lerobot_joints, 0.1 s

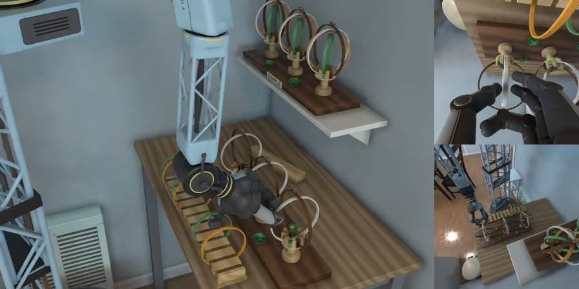R joints 74 78 -2 107 -54 -52 -91, 376 -552 201, 71 -23 -67, 34 94 3, 17, tips 0 -22 176, 30 18 178, 0 19 178, -30 -25 119. Torso joints 945. Base. Camera -367 -1114 949, 60 61 -51, 71 -70 0
{"j1.pos": 74.3, "j2.pos": 77.8, "j3.pos": -1.9, "j4.pos": 107.0, "j5.pos": -54.0, "j6.pos": -52.4, "j7.pos": -91.5, "grip.pos": 11, "thumb_x.pos": 0.0, "thumb_y.pos": -21.6, "thumb_z.pos": 176.0, "index_x.pos": 30.3, "index_y.pos": 18.3, "index_z.pos": 178.5, "middle_x.pos": 0.0, "middle_y.pos": 18.6, "middle_z.pos": 178.4, "ring_x.pos": -30.3, "ring_y.pos": -25.2, "ring_z.pos": 119.1, "t1.pos": 944.9, "forward.pos": 0.0, "left.pos": 0.0, "turn_left.pos": 0.0}

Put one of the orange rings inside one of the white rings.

{"j1.pos": 74.4, "j2.pos": 77.7, "j3.pos": -1.9, "j4.pos": 107.3, "j5.pos": -54.0, "j6.pos": -52.6, "j7.pos": -91.6, "grip.pos": 11, "thumb_x.pos": 0.0, "thumb_y.pos": -21.1, "thumb_z.pos": 175.8, "index_x.pos": 30.3, "index_y.pos": 18.3, "index_z.pos": 178.5, "middle_x.pos": 0.0, "middle_y.pos": 19.0, "middle_z.pos": 178.5, "ring_x.pos": -30.3, "ring_y.pos": -25.1, "ring_z.pos": 119.1, "t1.pos": 945.0, "forward.pos": 0.0, "left.pos": 0.0, "turn_left.pos": 0.0}
